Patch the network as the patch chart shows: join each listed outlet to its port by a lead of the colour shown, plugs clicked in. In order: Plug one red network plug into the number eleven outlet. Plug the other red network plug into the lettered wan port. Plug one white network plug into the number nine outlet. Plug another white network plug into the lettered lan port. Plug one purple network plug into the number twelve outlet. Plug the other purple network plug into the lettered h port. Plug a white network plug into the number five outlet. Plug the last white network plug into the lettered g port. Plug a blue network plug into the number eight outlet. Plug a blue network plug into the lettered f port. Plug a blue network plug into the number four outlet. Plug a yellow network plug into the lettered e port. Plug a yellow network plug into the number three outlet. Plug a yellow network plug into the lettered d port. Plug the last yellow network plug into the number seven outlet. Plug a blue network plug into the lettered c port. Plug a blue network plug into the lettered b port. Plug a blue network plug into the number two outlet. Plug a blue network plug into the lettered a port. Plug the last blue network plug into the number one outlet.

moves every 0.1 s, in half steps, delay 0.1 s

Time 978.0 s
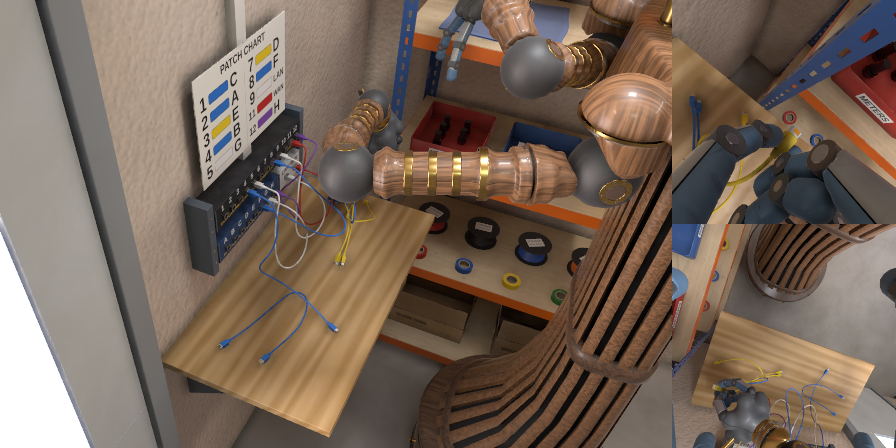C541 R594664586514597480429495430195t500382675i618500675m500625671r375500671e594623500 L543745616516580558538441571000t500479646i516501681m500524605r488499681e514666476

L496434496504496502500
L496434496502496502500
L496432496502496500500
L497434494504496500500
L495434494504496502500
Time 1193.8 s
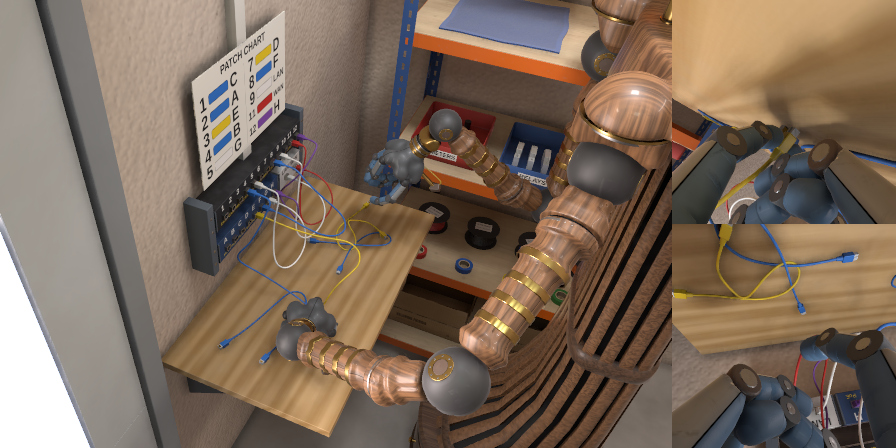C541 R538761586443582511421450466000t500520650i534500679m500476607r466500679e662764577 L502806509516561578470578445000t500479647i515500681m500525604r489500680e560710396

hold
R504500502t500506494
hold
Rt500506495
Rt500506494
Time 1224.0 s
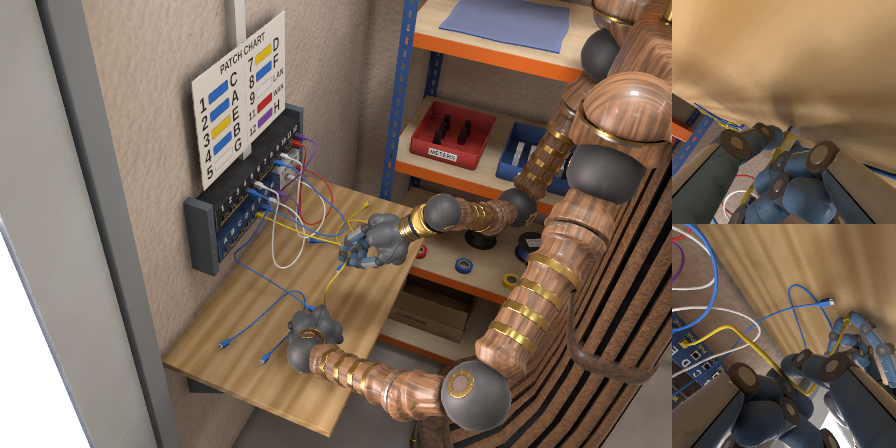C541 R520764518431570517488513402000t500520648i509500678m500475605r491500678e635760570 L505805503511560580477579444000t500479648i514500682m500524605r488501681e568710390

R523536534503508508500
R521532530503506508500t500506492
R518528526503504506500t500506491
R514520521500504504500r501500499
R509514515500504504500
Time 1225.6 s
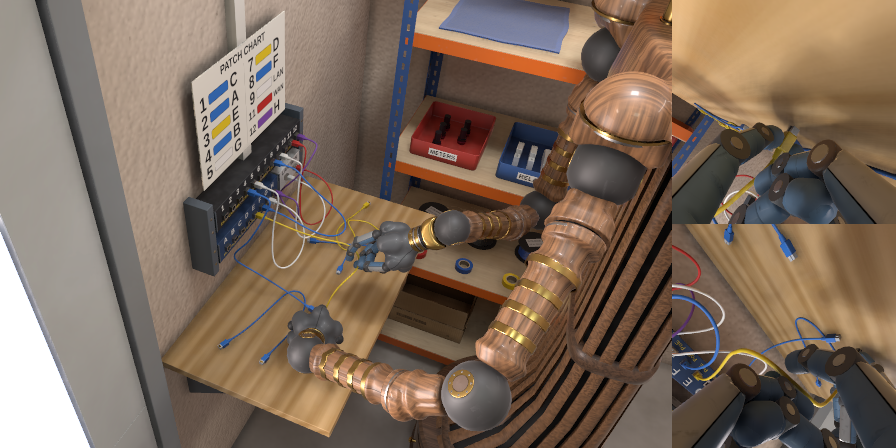C541 R526774528427564524480514403000t500521646i515500679m500476606r484500679e653764574 L505805503511560580477579444000t500479648i514500682m500525604r488501681e567710390

Rt500505494i508500500r492500500
Rt500505495i508500500r492500500
Ri506500500r494500500
Rt500505495
Rt500505496
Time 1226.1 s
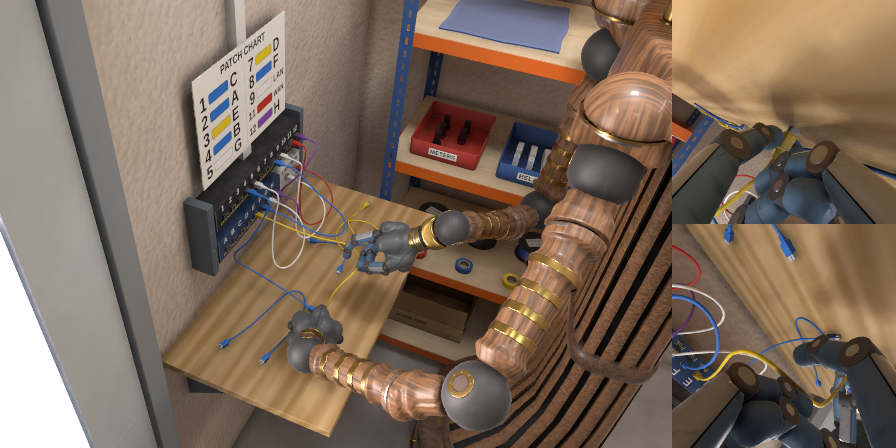C541 R526774528427564524480514403000t500520648i526500679m500475605r474500679e653764574 L505805503511560580477579444000t500479648i514500682m500524605r488501681e567710390

hold
hold
R508494499
R514490497t500506492
R522484494t500506492
R528478496
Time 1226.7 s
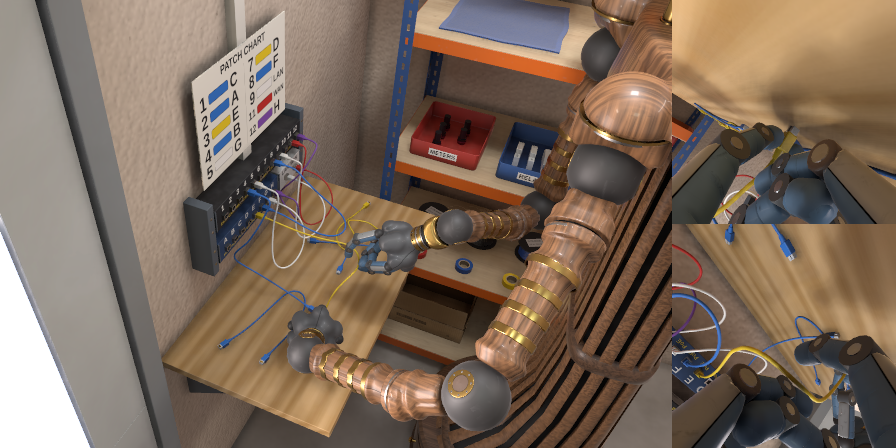C541 R527773527427564524480513403000t500520649i527500679m500476606r473500679e654764574 L505805503511560580477579444000t500479649i514500682m500525604r488501681e567710390

R534474503498500500500
R537474511498500498500t500505494
R541478529496502496500
R540482549492504495500t500505495
R536490571490506495500
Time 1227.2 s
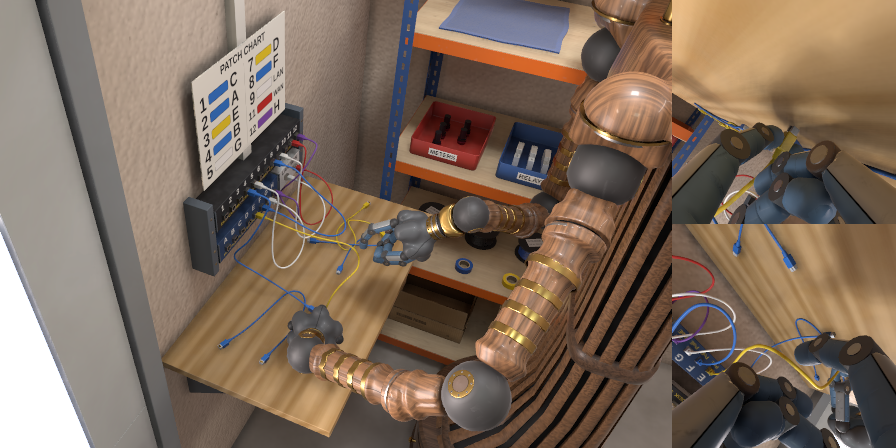C541 R536767530428566522480512403000t500520649i527500679m500475605r473500679e660764574 L505805503511560580477579444000t500479648i514500682m500524605r488501681e567710390

R530496588489506493500
R522500594489506491500t500506492
R513502597489506493500t500506492
R503506600489506493500
R497508601489506491500
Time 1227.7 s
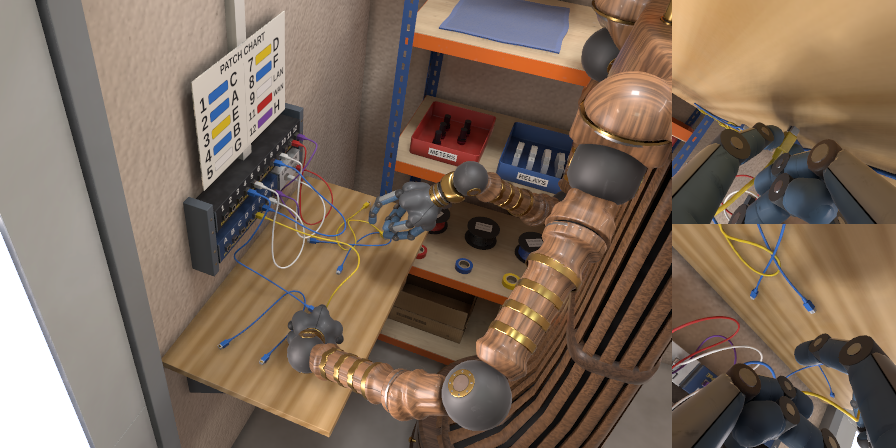C541 R543766553434573518476502403000t500521648i527500679m500476606r473500679e674764576 L505805503511560580477579444000t500479649i514500682m500525604r488501681e567711391

R496508589489506493500t500505494
R497506575492506495500t500505495
R499504554494504497500
R499502536496502498500
R502500518
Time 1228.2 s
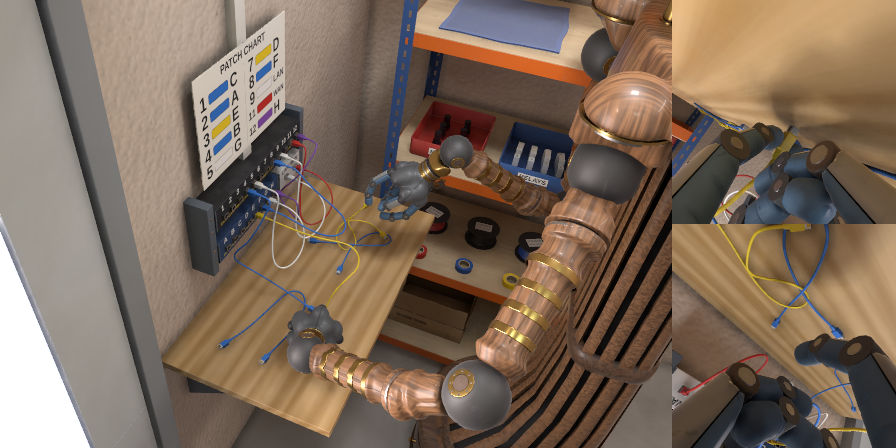C541 R541769576439578513472494404000t500520650i527500679m500476606r473500679e675764577 L505805503511560580477579444000t500479648i514500682m500524605r488501681e568711390

Rt500506492
Rt500506492
hold
hold
Rt500505494 L502492500
Rt500505495 L502482500
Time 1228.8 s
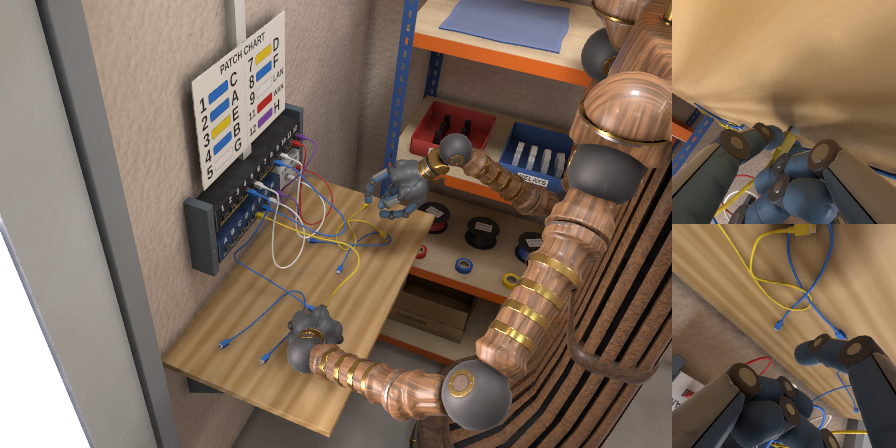C541 R541769577439578514471494404000t500521648i527500679m500476606r473500679e675764577 L505805503511560580477579444000t500479649i514500682m500525604r488501681e568711390

Rt500505495 L500470498
L500458496500500504500
L502444496503500508500
Rt500506492 L502432496503502512500e516472473
Rt500506492 L502424496502504520500e521470468
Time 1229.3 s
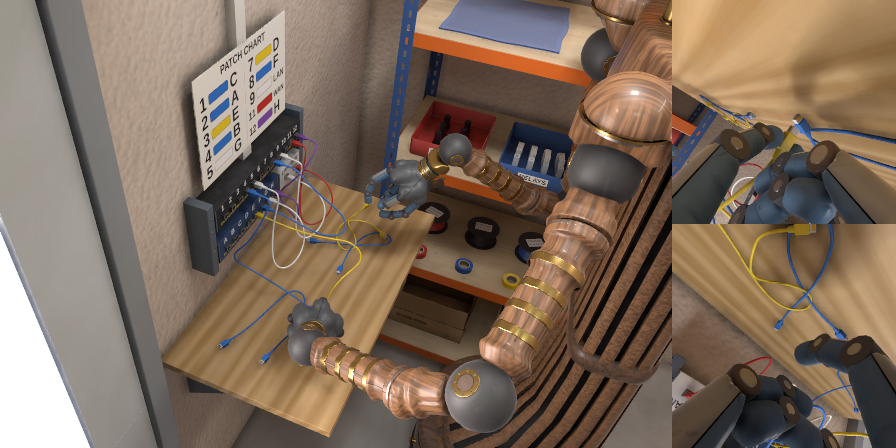C541 R541769577439578514471494404000t500520649i527500679m500476606r473500679e675764577 L504796502509559580475579444000t500479648i514500682m500524605r488501681e568705386

L502420498502504526500
L500420500503504530500
Rt500505494 L500420504503506532500
Rt500505495 L499424508503506534500
Rt500505495 L497428508503506534500
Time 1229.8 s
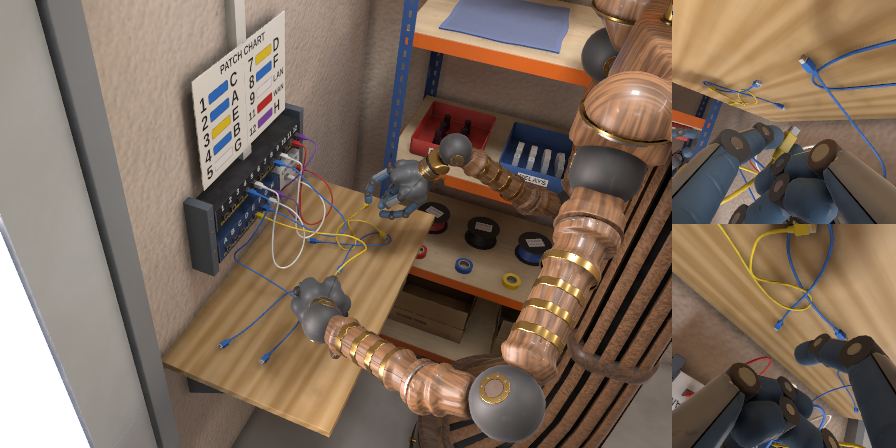C541 R541769577439578514471494404000t500520649i527500679m500475605r473500679e675764577 L504775501497559581454571446000t500479649i514500682m500525604r488501681e574694376

L497430510503506536500e528492481
L497432512503506536500e527498486
Rt500506492 L497434512503506534500e521496488
R502498502t500506492 L495438512505506534500e521500490
L491446515507504536500e526516494
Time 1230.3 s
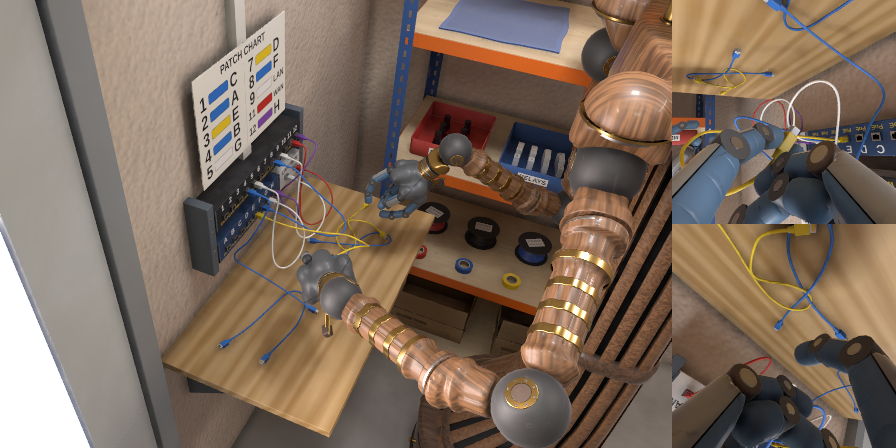C541 R541769577439578514471494404000t500520649i527500679m500476606r473500679e675764577 L501756504483554582430552451000t500479648i514500682m500524605r488501681e580688371

L489452517509502535500e528532500
Rt500505494 L488460519509500535500e533548505
Rt500505495 L484468522511498533500e535564513
L484472522513498533500e538576521
L484472522513498535500e541586531
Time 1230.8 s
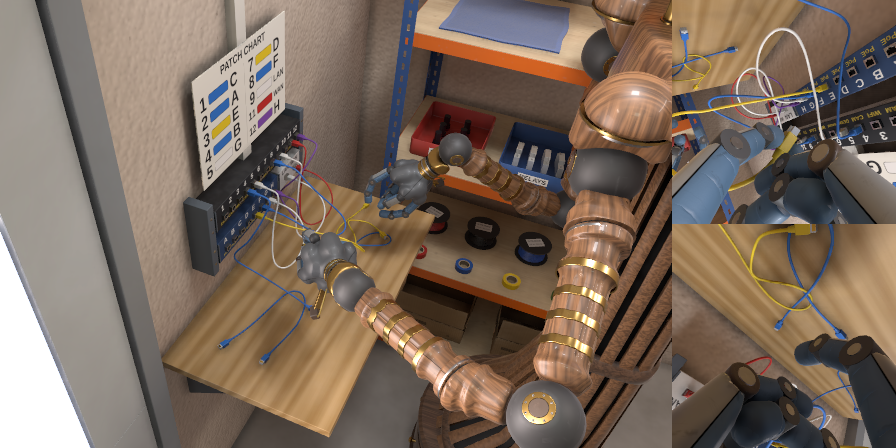C541 R541769577439578514471494404000t500520649i527500679m500475605r473500679e675764577 L497743509468540586415529455000t500479649i514500682m500525604r488501681e587696371

L484474522513498535500e544592538
Rt500506492 L482474524513498533500e541598551
Rt500506492 L476478526511498529500e531594557
L470482527510498525500
L464490529508498519500
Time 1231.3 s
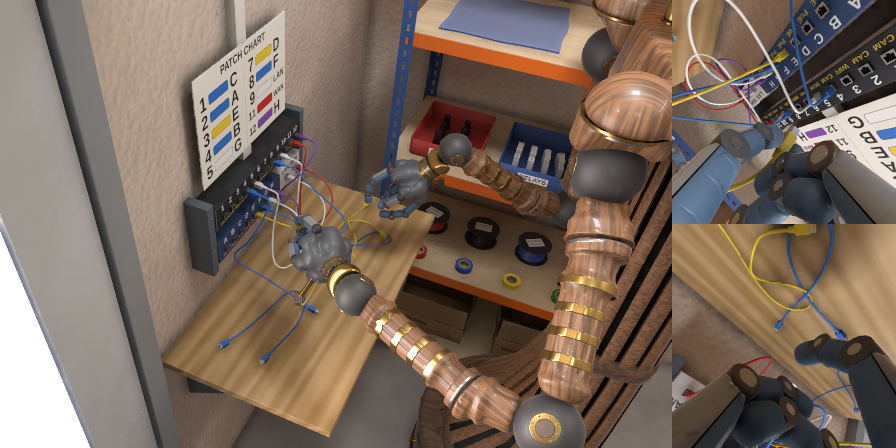C541 R541769577439578514471494404000t500521648i527500679m500476606r473500679e675764577 L490736515458518589410506456000t500479648i514500682m500524605r488501681e597720382

Rt500505494 L456494530507498515500
Rt500505495 L453498532505498512500
Rt500505495 L451500532505496508500
L454500530505496508500
L464500525505498506500
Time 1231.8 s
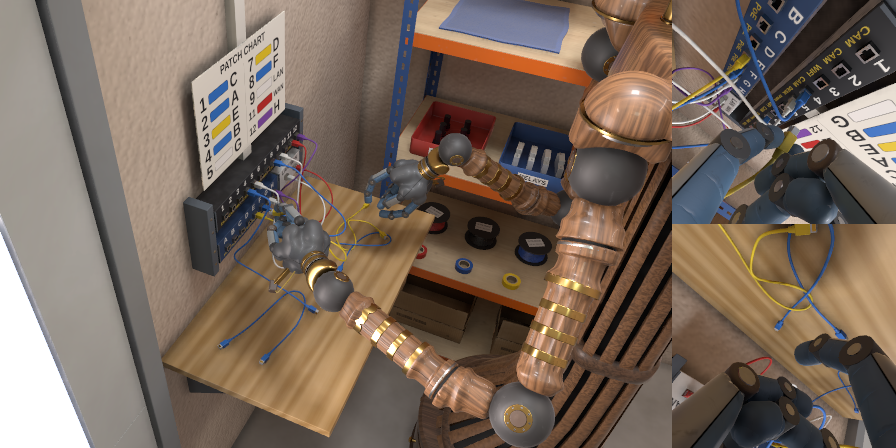C541 R541769577440578514471494404000t500520650i527500679m500475605r473500679e675764577 L477734523455507589411497455000t500479649i514500682m500525604r488501681e592734398

Rt500506492 L476498518502498504500
Rt500506492 L485498511
L495498507500498502500
hold
Rt500505494
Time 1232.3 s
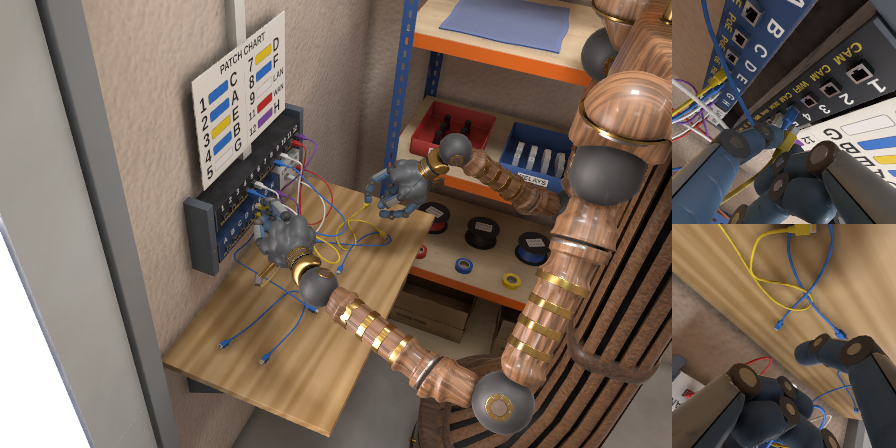C541 R541769577439578514471494404000t500521648i527500679m500476606r473500679e675764577 L470734527454503589411494454000t500479648i514500682m500524605r488501681e587738405

Rt500505495
Rt500505495
hold
L502498502
Rt500506492 L498498502
Rt500506492 L492496505502502500500
L487498507504504500500
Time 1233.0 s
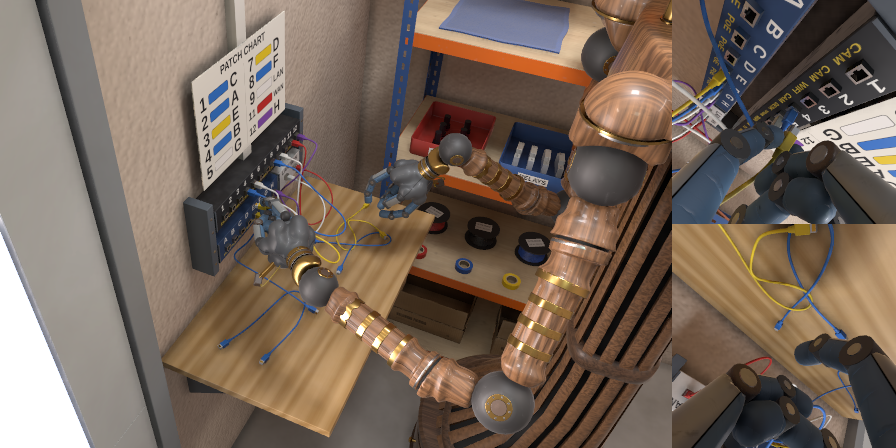C541 R541769577439578514471494404000t500520649i527500679m500476606r473500679e675764577 L470734527454503589411494454000t500479648i514500682m500524605r488501681e587738405

L481498508506504499500
Rt500505494 L481498510506506499500
Rt500505495 L483498510506506499500
Rt500505495 L487498507
L490498505504500500500
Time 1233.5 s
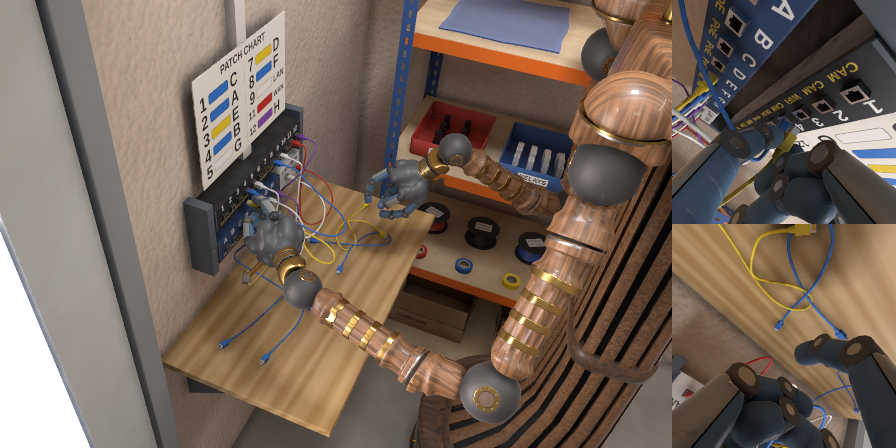C541 R541769577439578514471494404000t500520649i527500679m500475605r473500679e675764577 L464734529459499591409497459000t500479648i514500682m500524605r488501681e583741412

L498496502502500500500
Rt500506492
Rt500506492
L502498502
hold
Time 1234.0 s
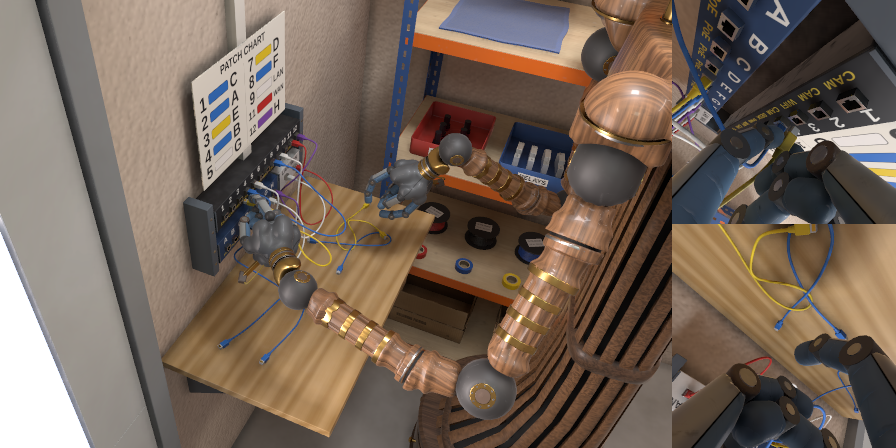C541 R541769577439578514471494404000t500521648i527500679m500476606r473500679e675764577 L463734530459498591409498459000t500479648i514500682m500524605r488501681e582741414

Rt500505494 L500498504498498500500
Rt500505495 L501496506498494498500
Rt500505495 L501496506498494498500e498498498
L500498504498494500500e498500500
L500496504e496498500
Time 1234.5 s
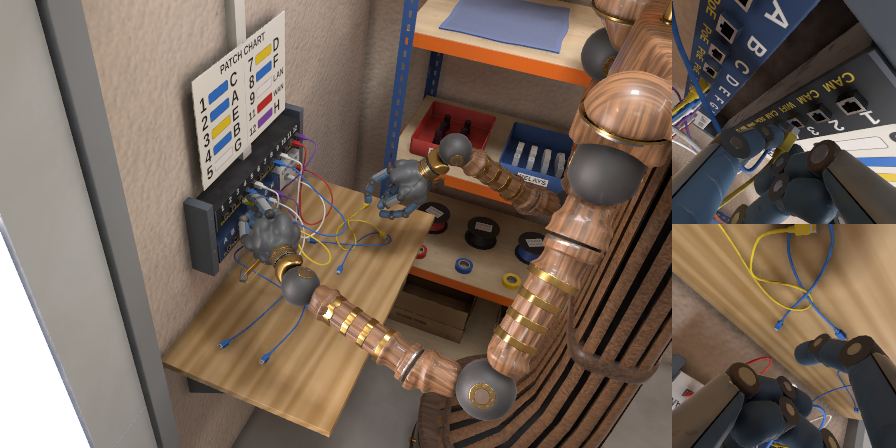C541 R541769577439578514471494404000t500520650i527500679m500476606r473500679e675764577 L462734531456499590410498456000t500479648i514500682m500524604r488501681e582740413

Rt500506492 Le496498500
Rt500506492
hold
L502498502500500498500
Rt500505494 L502498502499502490500
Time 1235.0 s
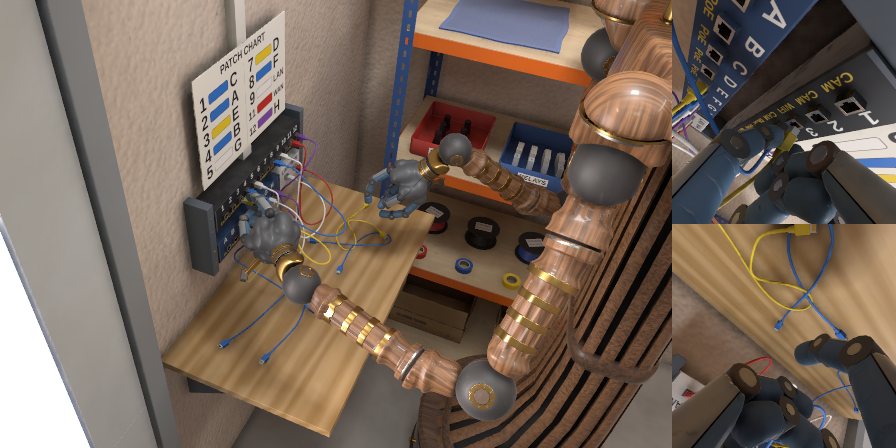C541 R541769577439578514471494404000t500521648i527500679m500476606r473500679e675764577 L462734531455499589411498455000t500479648i514500682m500524605r488501681e582740413

Rt500505495 L502496502496502482500
Rt500505495 L500494500496500482500
L498494500497500486500
hold
Rt500506492 L502496504
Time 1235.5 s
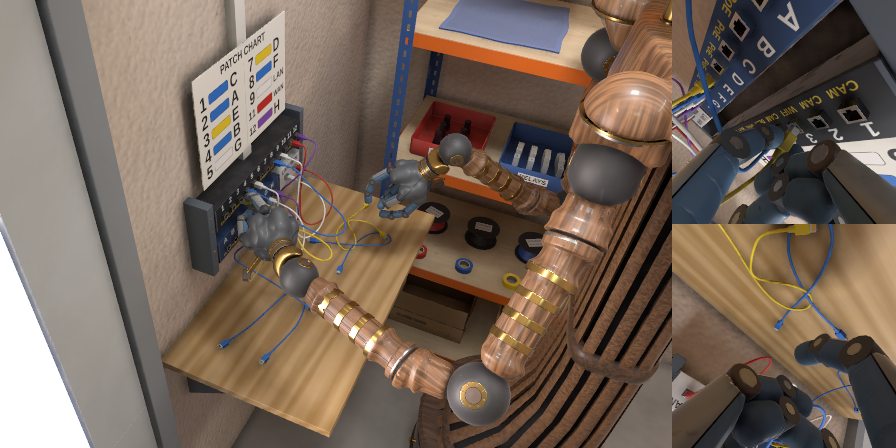C541 R541769577439578514471494404000t500520649i527500679m500476606r473500679e675764577 L461734531456507589411509455000t500479648i514500682m500524604r488500681e575731405

Rt500506492 L502496504
hold
L502496502t500495494i495500497r503499497
Rt500505494 L502496504500500504500t500495492r502499498
Rt500505495 L503498506501500506500
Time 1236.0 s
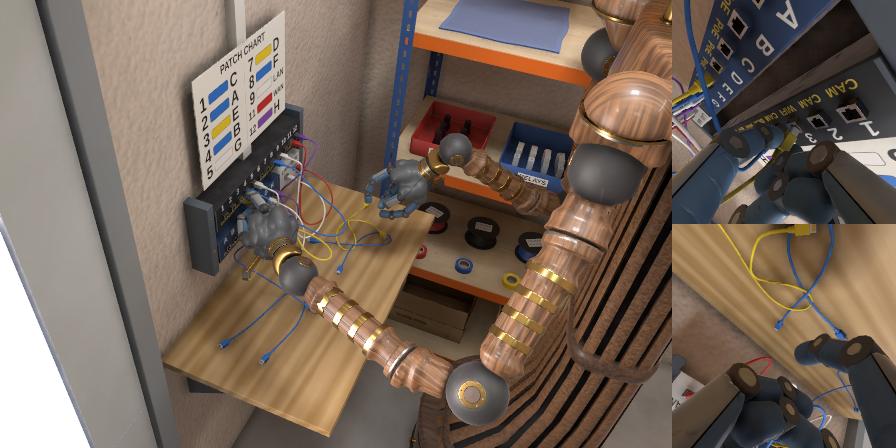C541 R541769577439578514471494404000t500521648i527500679m500475605r473500679e675764577 L461733531456507589411509455000t500479648i514500682m500524605r487500681e574730404

Rt500505495 L505500506501500508500t500495492i493501496r506500496
Li492501495r509500495
Li490501494r512500493
Rt500506492
Rt500506492
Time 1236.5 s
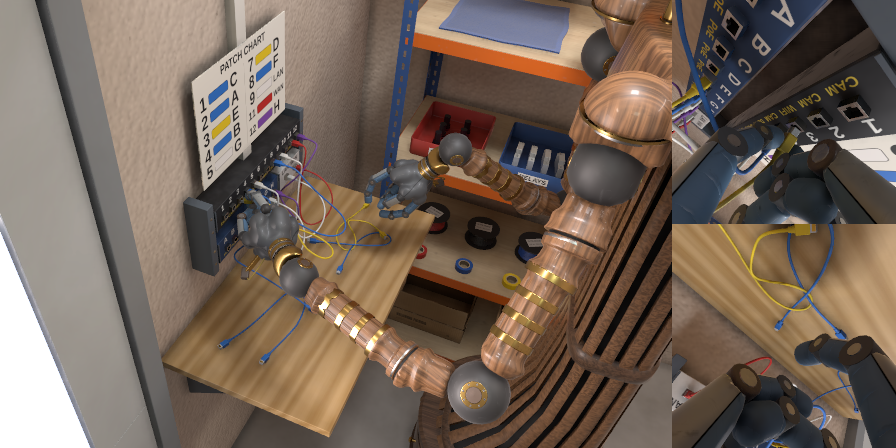C541 R541769577439578514471494404000t500520649i527500679m500476606r473500679e675764577 L461733532456505589411505455000t500479646i514500681m500525604r488500680e576733407

hold
Lt500495496i493500497r504500499
Rt500505494 Li490499495r506500498
Rt500505495 Lt500494493i486499494r509500498
Rt500505495 Li486499493r511500496
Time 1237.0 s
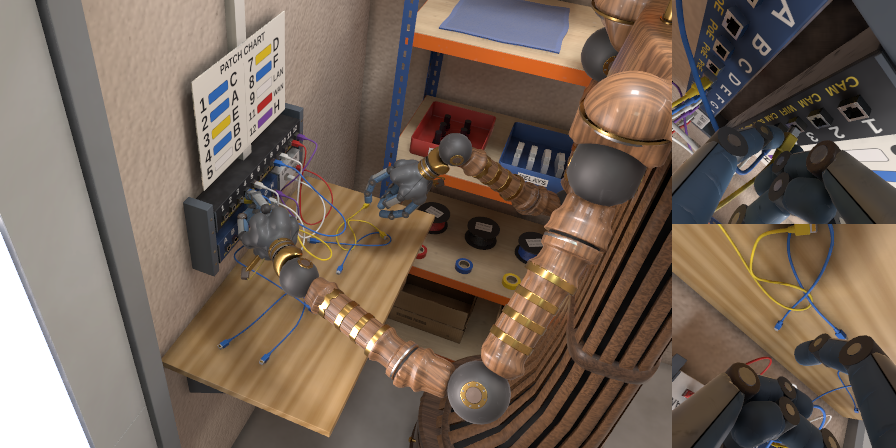C541 R541769577439578514471494404000t500520649i527500679m500475605r473500679e675764577 L461733532456505589411505455000t500479648i514500681m500524605r487500681e576733407

Li485499492r514500493
Lt500495493i484500491
Rt500506492
Rt500506492
hold
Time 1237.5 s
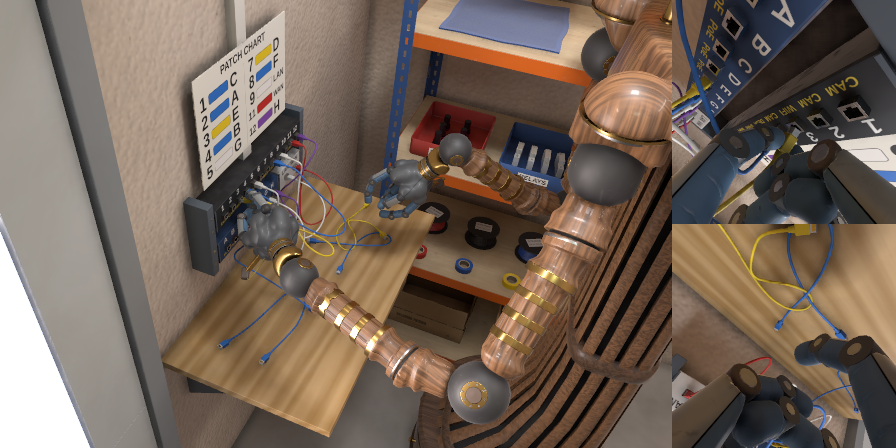C541 R541769577439578514471494404000t500521649i527500679m500476606r473500679e675764577 L461734532456505589411505455000t500479646i513500681m500525604r487500682e576733407

hold
Rt500505494 L498500500503514506500
Rt500505495 L496504496503526512500
Rt500505495 L495504494503530512500
L493502495503528512500
L494500497505524510500
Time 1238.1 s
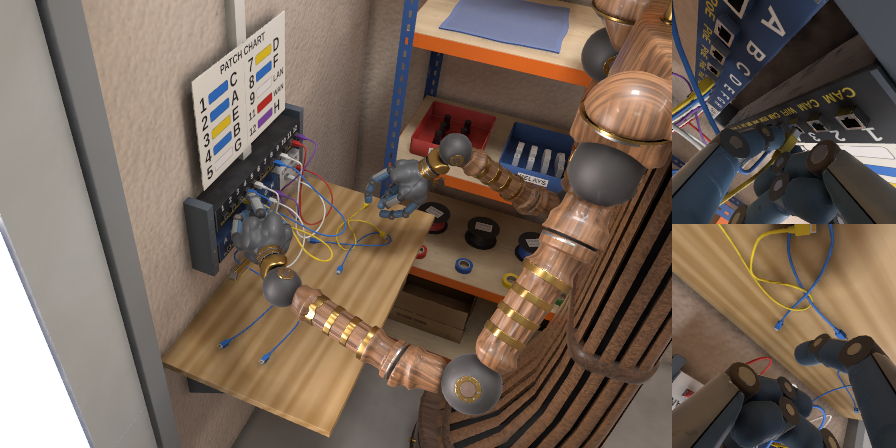C541 R541769577439578514471494404000t500520650i527500679m500475605r473500679e675764577 L460734531470501595405500470000t500479646i513500681m500524605r487499682e573736414

Rt500506492 L494498497503520506500
Rt500506492 L496496498500512502500
L496496500500506500500
hold
Rt500505494
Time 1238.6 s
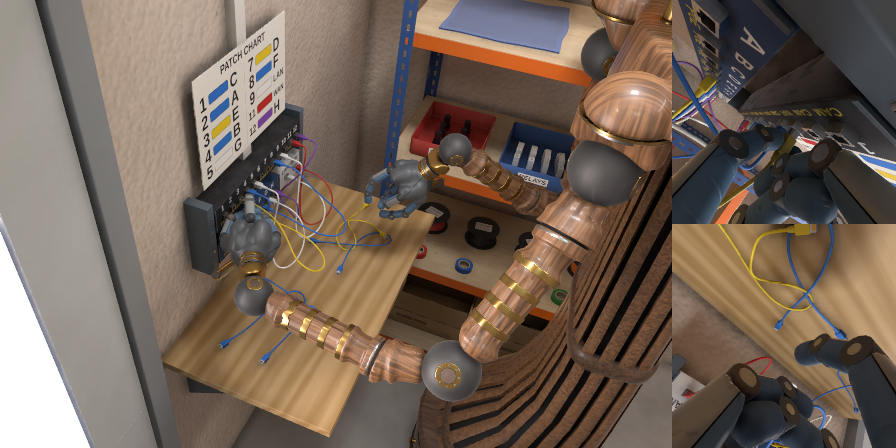C541 R541769577439578514471494404000t500521648i527500679m500476606r473500679e675764577 L459734530485498599401496485000t500479646i513498681m500525604r487498681e565733418

Rt500505495
Rt500505495
hold
hold
Rt500506492
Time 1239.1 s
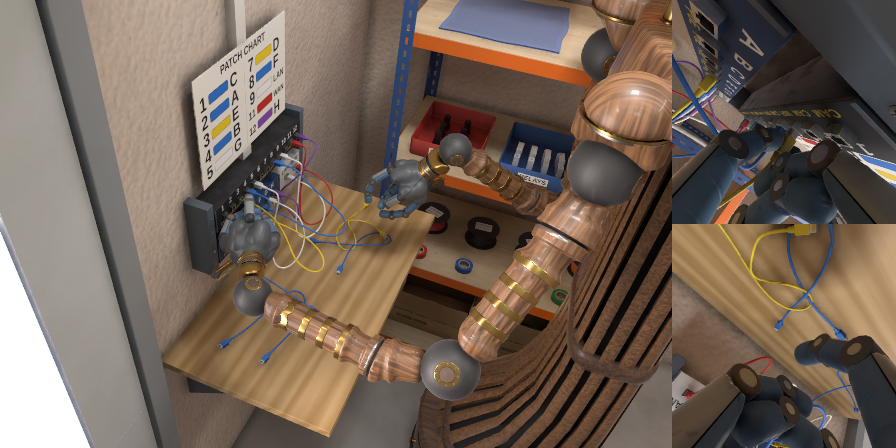C541 R541769577439578514471494404000t500520649i527500679m500476606r473500679e675764577 L459734530486498599401496486000t500479646i513498681m500524605r487497681e565733418

Rt500506492
hold
L502498504500496500500
Rt500505494 L506498503498488498500
Rt500505495 L510496505497480494500
Rt500505495 L512492505497474490500
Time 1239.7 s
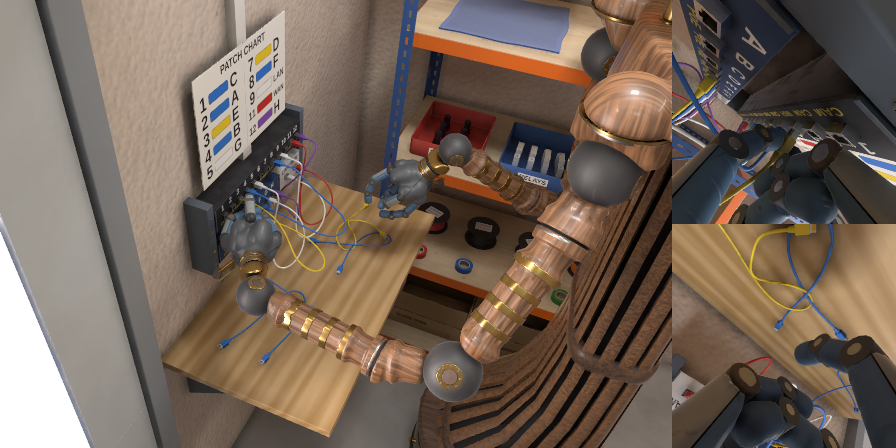C541 R541769577439578514471494404000t500521648i527500679m500475605r473500679e675764577 L459735530483498599401497483000t500479646i513498681m500525604r487497681e567734417

L513492507495474488500
L511490507495476486500
Rt500506492 L509490507497478488500
Rt500506492 L507492505499486494500
L506494503500494500500
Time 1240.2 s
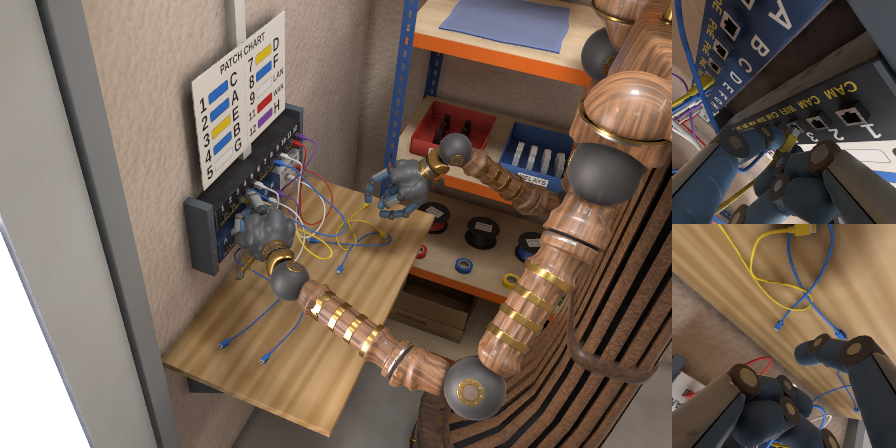C541 R541769577439578514471494404000t500520649i527500679m500476606r473500679e675764577 L461733531460506591409506460000t500479646i513500681m500524605r487500682e575733408

hold
Rt500505494
Rt500505495 L502498502500500500500
Rt500505495
hold
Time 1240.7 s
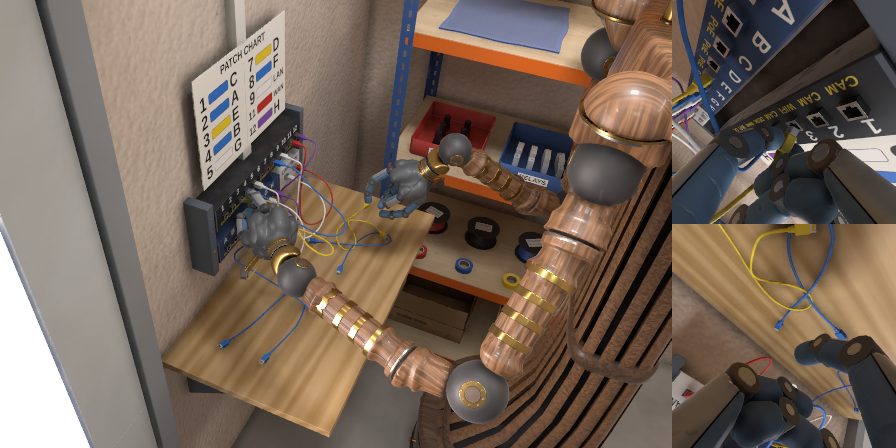C541 R541769577439578514471494404000t500520649i527500679m500475605r473500679e675764577 L461733532457506590410507457000t500479646i513499681m500525604r487500682e575733407

hold
Rt500506492
Rt500506492
hold
L502498502500500504500
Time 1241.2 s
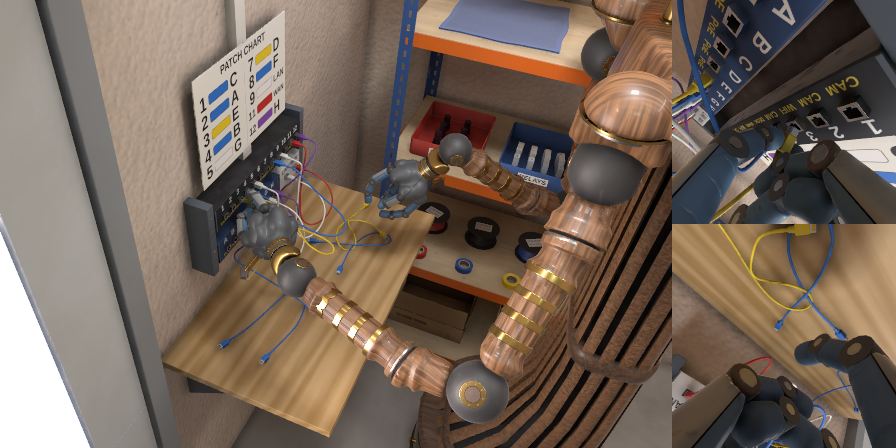C541 R541769577439578514471494404000t500521648i527500679m500476606r473500679e675764577 L461733532457506590410507457000t500479646i513499681m500524604r487500682e575733407

Rt500505494 L502500500501502510500
Rt500505495 L502502500503504516500
Rt500505495 L500504502506508520500
L500506500506512520500
L498504498503516514500
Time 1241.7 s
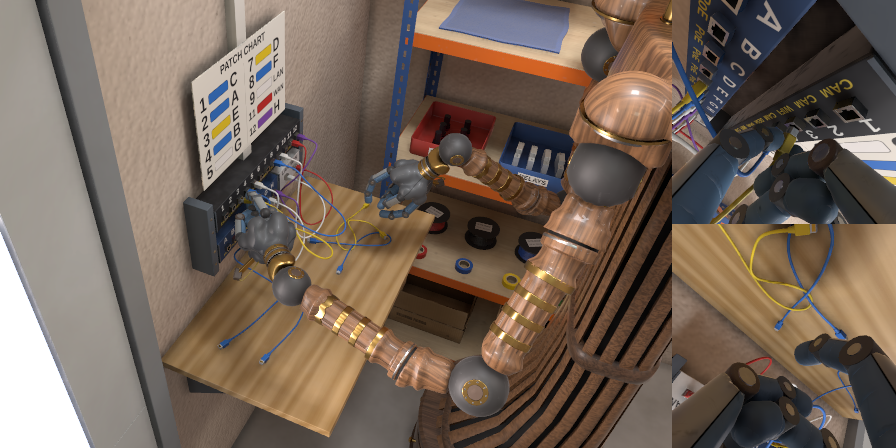C541 R541769577439578514471494404000t500520650i527500679m500476606r473500679e675764577 L461734531462498592408496462000t500479646i513499681m500525604r487500682e579740415

Rt500506492 L496502496501520508500
Rt500506492 L496500498500520504500
L496498498500516500500
L496496500500512498500
Rt500505494 L498496500500508498500
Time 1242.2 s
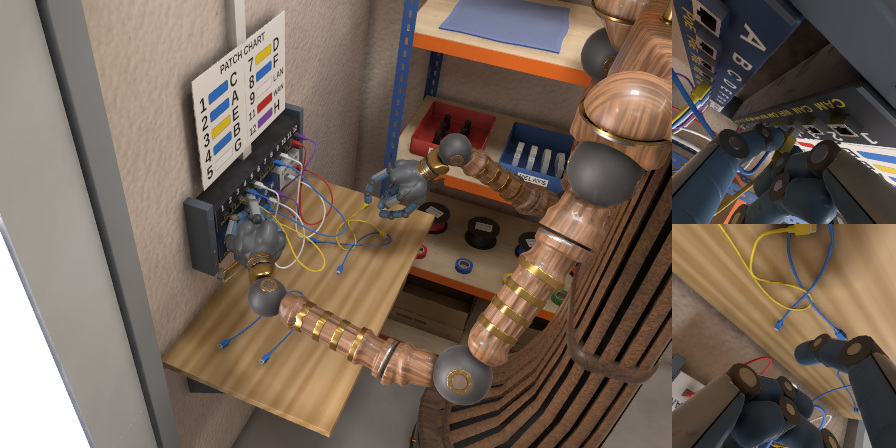C541 R541769577439578514471495404000t500521648i527500679m500476605r473500679e675764577 L459735530477495597403492477000t500479646i513499681m500524604r487499682e572739420

Rt500505495 L500496502
Rt500505495
L502498502500500500500
L502498502
Rt500506492
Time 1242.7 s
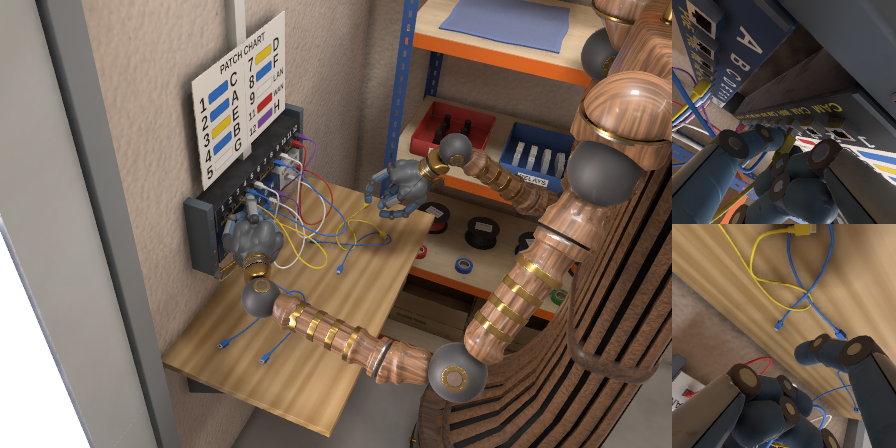C541 R541769577439578514471494404000t500520649i527500679m500476606r473500679e675764577 L459734530480495598402493480000t500479646i513498681m500525604r487499682e569737420

Rt500506492
hold
hold
Rt500505494
Rt500505495
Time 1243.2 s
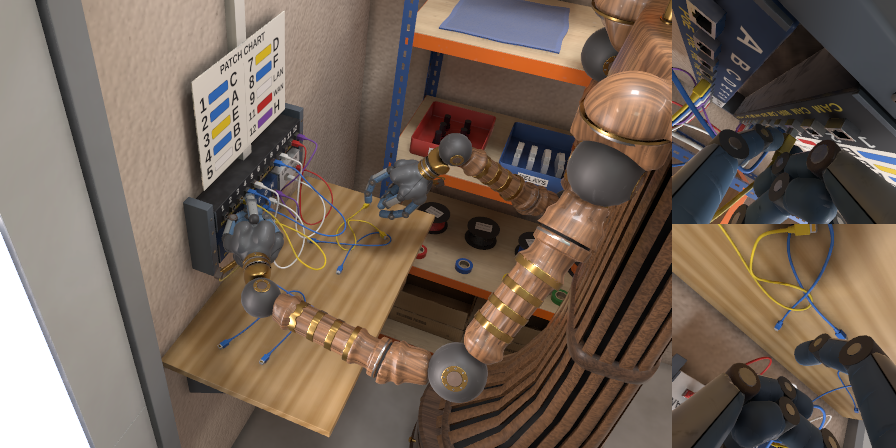C541 R541769577439578514471494404000t500521648i527500679m500475605r473500679e675764577 L459734530480495598402493480000t500479646i513498681m500524605r487499682e569737420

Rt500505495
hold
L500498504
Rt500506492 L498498504
Rt500506492 L496498502
L494498505500496500500
L494498505500492500500
Rt500505494 L494498505500490500500
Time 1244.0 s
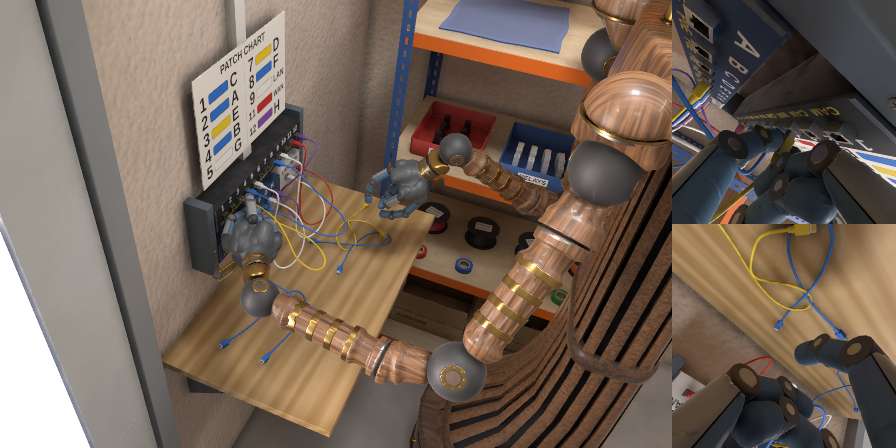C541 R541769577439578514471494404000t500521648i527500679m500476605r473500679e675764577 L458735530480495598402493479000t500479646i512496681m500524605r487496681e569737420

Rt500505495 L495498507500490500500
Rt500505495 L494498505
hold
hold
Rt500506492
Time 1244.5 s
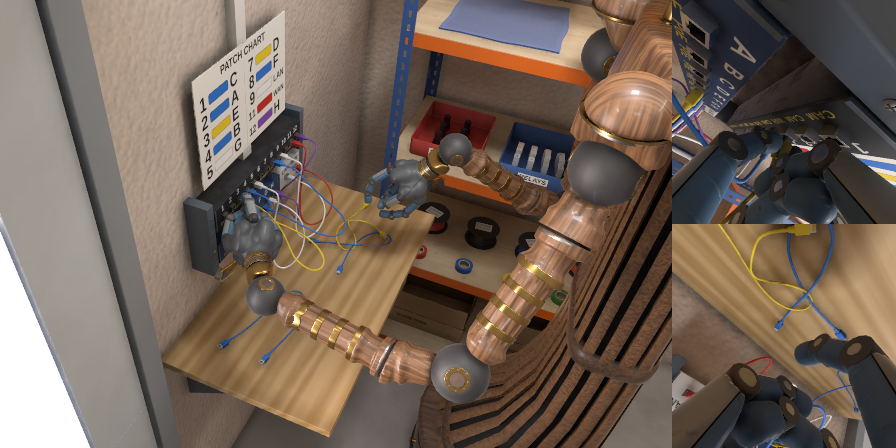C541 R541769577439578514471494404000t500520650i527500679m500476606r473500679e675764577 L457735531474495596404493474000t500479646i512496680m500525604r486498682e571738420

Rt500506492
hold
hold
Rt500505494
Rt500505495
